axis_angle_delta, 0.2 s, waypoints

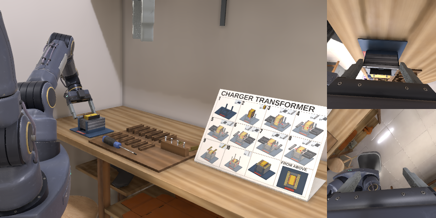R 346 -279 481, 0 0 -100, 0 -100 0, 110. L 203 660 73, 32 -48 -82, 84 55 0, 96. Base. Camera 260 -889 493, 20 95 -25, 98 -20 3

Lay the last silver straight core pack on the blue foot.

right position: 0.0 0.0 0.0; rotation: 0.81 -0.59 0.03 0.1
left position: 0.2 -0.1 0.0; rotation: -0.06 0.05 1.00 1.0; gripper: 9.2
base: 0.0 0.0 0.0
